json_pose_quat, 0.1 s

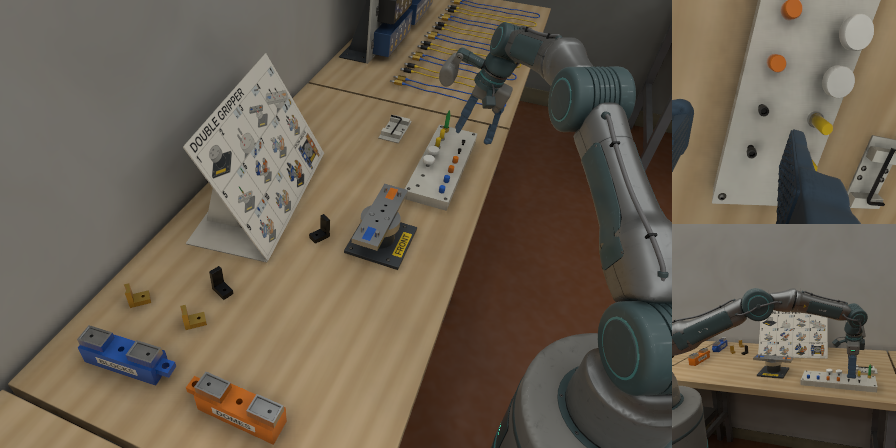R 575 -560 958, 27 7 -96, 94 21 27, 63. Base. Camera 152 609 1695, 42 -61 -67, -81 -59 3
{"arm": {"position": [0.575, -0.560, 0.958], "rotation": [0.083, 0.617, 0.775, 0.111], "gripper": 0.063}, "base": [0.000, 0.000, 0.000]}

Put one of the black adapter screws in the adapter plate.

{"arm": {"position": [0.575, -0.560, 0.957], "rotation": [0.087, 0.616, 0.775, 0.110], "gripper": 0.023}}
